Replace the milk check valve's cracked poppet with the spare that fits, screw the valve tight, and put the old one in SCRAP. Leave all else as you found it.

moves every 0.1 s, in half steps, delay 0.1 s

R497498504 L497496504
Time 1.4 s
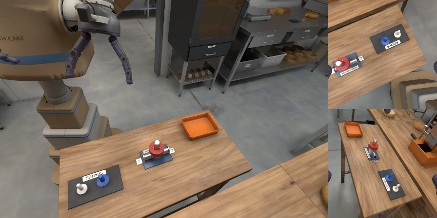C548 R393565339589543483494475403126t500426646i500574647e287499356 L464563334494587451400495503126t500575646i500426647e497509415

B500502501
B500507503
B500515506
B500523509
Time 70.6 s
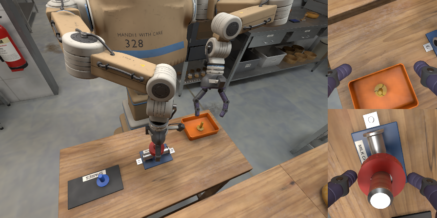C548 R503637326500600500537500407064t500459646i500540647e455550343 L552613351501584446400500498080t500549646i500452647e598537407

R497496504500378500500
R496498502500376500500e508476507
R495498503500376500500
R497498504500378500500
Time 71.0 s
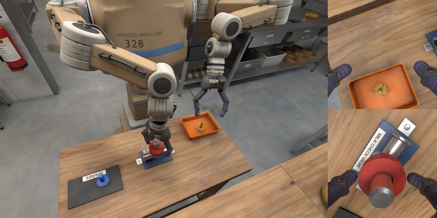C548 R503637326499600500592500461064t500459646i500540647e455545344 L552613351501584446400500498080t500549646i500452647e598537407

R497498504500378500500
R496498502500376500500
R496496502500380500500
R496496502500378500500e507496505
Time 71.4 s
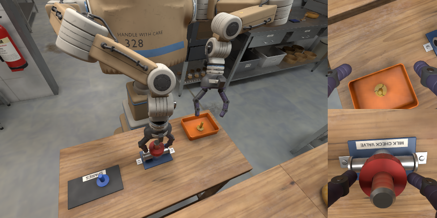C548 R503637326500600499582500557064t500459646i500540647e456541345 L552613351501584446400500498080t500549646i500452647e598537407

R497498504500378500500e506502504
R498498501500378500500e505506502
R498498501500380500500e505506502
R496498502500380500500e505506502
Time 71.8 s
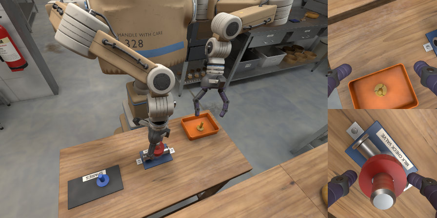C548 R503637326500600500507500600064t500459646i500540647e456541345 L552613351501584446400500498080t500549646i500452647e598537407

R497498504500378500500e503504501
R497498504500378500500e503504501
R496498502500378500500e503504501
R496498502500376500500e503504501
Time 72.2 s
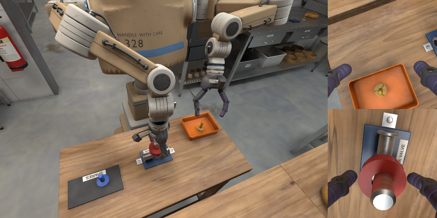C548 R503637326500600500426500567064t500459646i500540647e456541345 L552613351501584446400500498080t500549646i500452647e598537407

R496496502500378500500e505506502
R496498502500376500500e505506502
R498498501500376500500e503504501
R497498504500378500500e503504501
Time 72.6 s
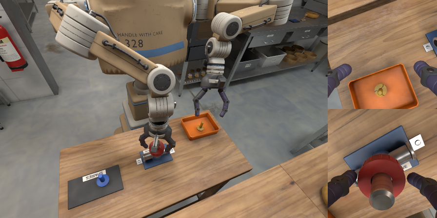C548 R502637326500600500400500495064t500459646i500540647e457541345 L552613351501584446400500498080t500549646i500452647e598537407

R497496504500376500500e503502501
R498498501500380500500
R498498501500376500500
R496498502500378500500
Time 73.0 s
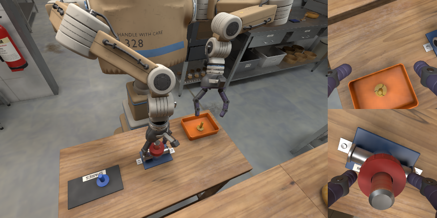C548 R503637326499600500442499419064t500459646i500540647e458539346 L552613351501584446400500498080t500549646i500452647e598537407

R496498502502390499500t500505500i500495500
R496498502502432499500
R496496502t500505500i500495500
Rt500505500i500495500
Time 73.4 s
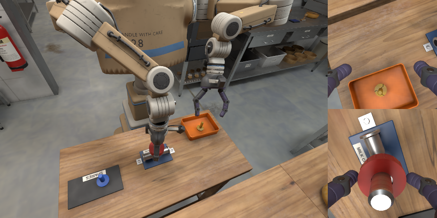C548 R503637326500600500502500400057t500463646i500536647e459536348 L552613351501584446400500498080t500549646i500452647e598537407

Rt500501500i500495500
Rt500508499i500488498
Rt500520495i500471491
Rt500531489i500457482
R496498502500510500500
R496496502498552501500t500529490i500460484
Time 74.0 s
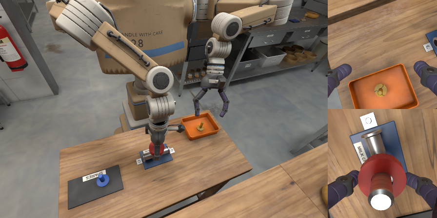C548 R503637326500600500501500400051t500466646i500533646e459536348 L552613351501584446400500498080t500549646i500452647e598537407

R496496502498596501500t500527492i500462486
R498496501499614498500t500525493i500463487
R496496502499618498500t500524493i500464488
R496498500500616500500i500465488
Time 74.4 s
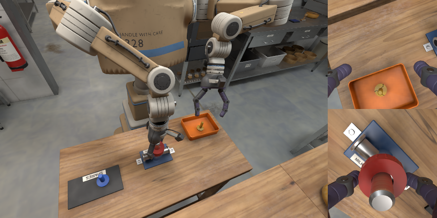C548 R503637326500600500431500428051t500466646i500533646e457540345 L552613351501584446400500498080t500549646i500452647e598537407

R498498501500620500500t500523494i500466489
R496496502500618500500i500467489
R496496500500620500500
R496498500500618500500
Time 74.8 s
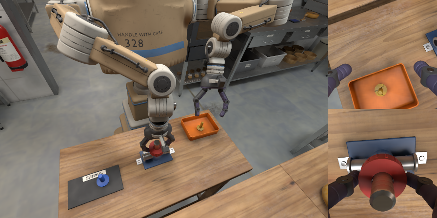C548 R503637326500600500400500497051t500466646i500533647e455546343 L553613351501584446400500498080t500549646i500452647e598537407

R496498500498616501500
R496498500498616501500e504508500
R496498500500616500500e505496502
R496496500500616500500
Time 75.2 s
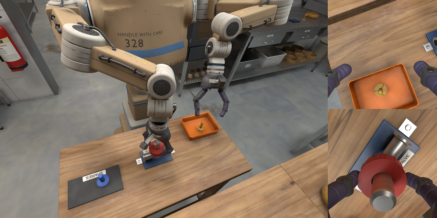C548 R503638326500600500433500574051t500466646i500533646e455548343 L553613351501584446400500498080t500549646i500452647e598537407

R496498500500618500500e504504505
R495498503500620500500t500522494i500468490e504496503
R495496503498618501500
R495498503500618500500e504504503
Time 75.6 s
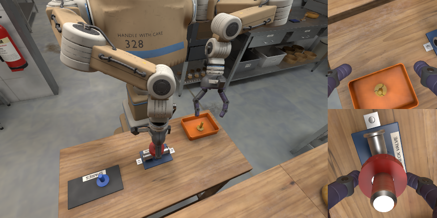C548 R503638326500600500513500599051t500466646i500534647e455549343 L553613351501584446400500498080t500549646i500452647e598537407

R495498503500618500500e505500506
R495498503500616500500e504500503
R495496503500618500500e504500503
R496498502500620500500e507502501
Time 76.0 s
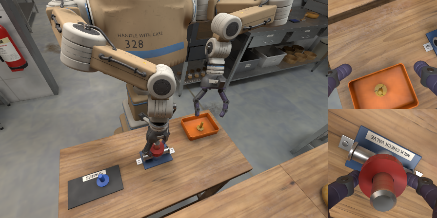C548 R503638326500600500584500554051t500467646i500534647e455548343 L553613351501584446400500498080t500549646i500452647e598537407

R496498502500618500500e507504505 L496496502
R496498502500616500500e505504502
R496496502500616500500e504502500
R496498502500618500500e504502500
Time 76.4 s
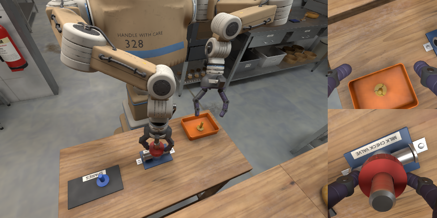C548 R503638326500600500596500471051t500467646i500534647e455549343 L552613351501584446400500498080t500549646i500452647e598537407

R497498504500606500500t500515496i500477494e504502500
R496494502500568500500t500504499i500493499
Rt500499500i500501500
R496494502t500497500i500504500
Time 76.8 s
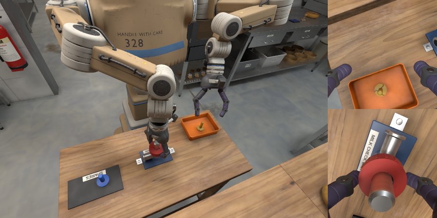C548 R503638326500600500561500421053t500465646i500534647e455549343 L552613351501584446400500498080t500549646i500452647e598537407

Rt500496500i500505500
R497496504t500495500i500506500
Ri500503500
Rt500498500
